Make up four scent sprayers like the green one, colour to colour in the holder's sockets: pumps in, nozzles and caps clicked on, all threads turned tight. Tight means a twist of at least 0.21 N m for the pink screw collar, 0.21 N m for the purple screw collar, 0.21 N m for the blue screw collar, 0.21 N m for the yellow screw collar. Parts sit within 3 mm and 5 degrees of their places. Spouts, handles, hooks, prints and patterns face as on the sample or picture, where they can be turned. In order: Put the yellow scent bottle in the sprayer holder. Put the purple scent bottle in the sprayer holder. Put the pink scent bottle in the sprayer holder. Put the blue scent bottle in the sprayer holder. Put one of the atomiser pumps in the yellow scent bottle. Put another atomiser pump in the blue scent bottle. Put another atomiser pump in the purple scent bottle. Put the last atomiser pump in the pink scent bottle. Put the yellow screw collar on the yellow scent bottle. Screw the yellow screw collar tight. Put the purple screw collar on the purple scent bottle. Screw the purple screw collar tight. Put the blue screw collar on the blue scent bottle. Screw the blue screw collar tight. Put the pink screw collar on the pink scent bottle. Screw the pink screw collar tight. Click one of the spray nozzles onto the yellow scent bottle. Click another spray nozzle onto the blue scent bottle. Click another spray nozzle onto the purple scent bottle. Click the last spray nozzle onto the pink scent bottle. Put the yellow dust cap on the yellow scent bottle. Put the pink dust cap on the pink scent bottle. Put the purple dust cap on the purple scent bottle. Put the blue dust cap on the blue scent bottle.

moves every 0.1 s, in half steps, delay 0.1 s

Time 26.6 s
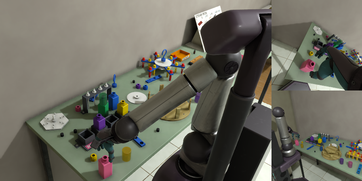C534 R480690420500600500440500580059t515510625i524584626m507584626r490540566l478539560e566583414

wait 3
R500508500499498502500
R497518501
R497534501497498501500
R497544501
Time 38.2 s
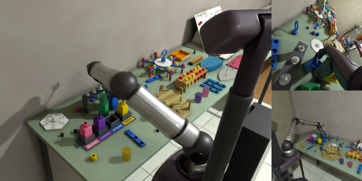C534 R480701529500600500578500563037t515519624i524571625m506571625r490540563l479539557e496621433

R503486499r500500497l501500497
R503470499m499487496
R503442499t503527493r500500497l500500498
R502414494
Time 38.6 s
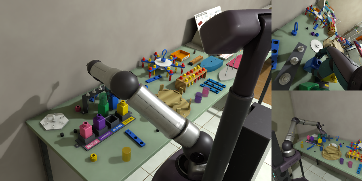C534 R480696529500600500578500563036t515519624i523571626m506571625r490540560l479539554e497619432

R503384488500498500500
R503362477m500488496r500501498l500501498
R502356458500494500500
R503364436500492500500
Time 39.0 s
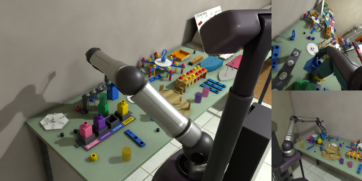C534 R480675525500600500576500565036t515519624i523571626m506571625r491541558l479540552e503611428

R502396408500488500500r499501499l500501499
R504436387500488500500
R502492375498486499500
R504540380498486499500r500501499l500501500
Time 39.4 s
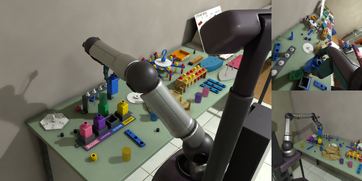C534 R480665509499600501572500569036t515519624i523571626m506571625r490541557l478541551e512601415

R503580404498488499500
R504602432500492500500
R503604460
R502594479500498500500
